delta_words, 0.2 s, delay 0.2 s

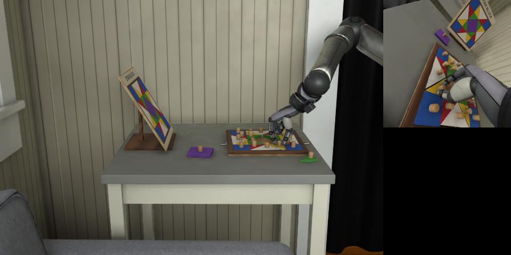R 250 376 1196, 0 100 0, -91 0 42, 4, tips 13 26 104, 14 49 106, 6 37 53, -8 36 47. Base. Camera 406, -1 27 96, 100 2 0

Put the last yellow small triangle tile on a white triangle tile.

R right 6 up 21 near 7 cw 3 open 11t500492500i499510500m500500503r500499504
